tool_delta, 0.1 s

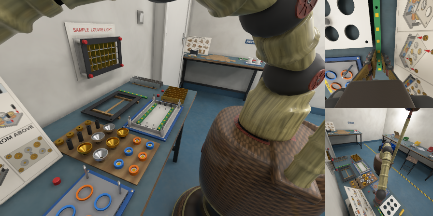R -345 389 97, 0 100 1, -93 0 37, 15. Base. Camera 412, 4 50 86, 100 -7 0

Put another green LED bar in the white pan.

R501500478500500500485 B500500500
